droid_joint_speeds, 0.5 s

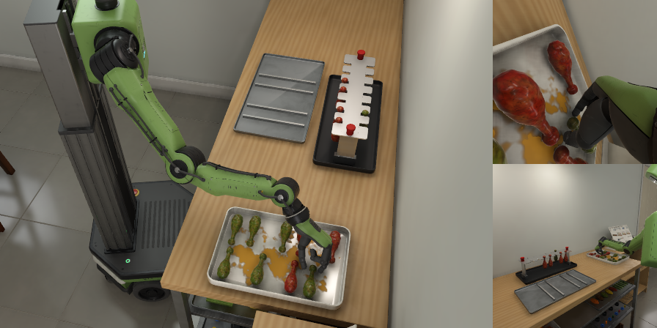R joints 35 39 54 -56 -7, 571 -633 18, -19 -55 -82, 95 -32 0, 17, tips 15 24 124, 15 70 126, 6 43 74, -10 40 66. Torso joints 699. Base. Camera 351 -1310 1200, 4 67 -74, 100 -8 -1

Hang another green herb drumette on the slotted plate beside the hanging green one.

[0.00, 0.00, 0.00, 0.00, 0.00, 1.00, 0.000, 0.013, 0.000, 0.002, -0.019, 0.000, 0.000, 0.000, 0.000, 0.000, 0.000, 0.000, 0.000, 0.000, 0.000, 0.000]
